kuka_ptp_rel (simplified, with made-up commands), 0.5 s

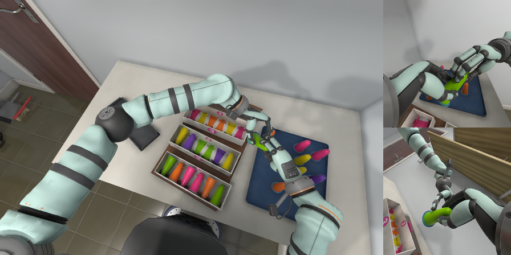R joints 7 14 4 134 68 -63 -9, 452 -158 262, 63 41 -66, 50 43 75, 17, tips 13 24 104, 18 54 105, 3 54 105. L joints 82 20 -65 63 137 -64 16, 476 -144 251, -58 -36 -73, -52 85 0, 25, tips 13 -20 105, 18 -57 106, 4 -57 105. Torso joints 282. Base. Camera 237 -29 760, 39 17 -91, 31 -95 -5

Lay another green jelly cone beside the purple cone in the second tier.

R: PTP_REL {A1 0.21, A2 0.03, A3 -0.01, A4 0.08, A5 -0.11, A6 -0.20, A7 0.36}
R: GRIP(22.6)
R: SET_thumb({thumb_x -1.0, thumb_y -11.5, thumb_z 2.7})
R: SET_index({index_x 0.6, index_y 9.9, index_z 2.1})
R: SET_middle({middle_x -0.1, middle_y 5.6, middle_z 1.8})
L: GRIP(8.0)
L: SET_thumb({thumb_x 1.3, thumb_y -10.6, thumb_z -2.8})
L: SET_index({index_x 0.1, index_y 7.8, index_z -2.8})
L: SET_middle({middle_x 0.0, middle_y 3.1, middle_z -1.2})
